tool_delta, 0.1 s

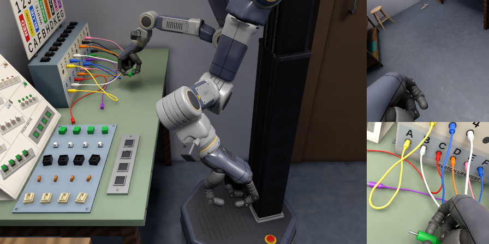R -239 681 1279, 10 96 -26, -96 16 24, 1, tips 17 34 106, 19 56 108, 6 45 63, -10 43 56, -22 42 51. L 72 576 492, -8 97 -22, -100 -7 6, 10, tips 18 -29 106, 18 -65 107, 6 -43 74, -10 -40 66, -22 -39 59. Base. Camera 1531, -2 58 81, 100 4 0

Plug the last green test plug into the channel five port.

R471519472496505529499t502514493i503486492m500500500r500500500l500500500 L500500500500500500501t500500500i500500500m500500500r500500500l500500499 B500500500
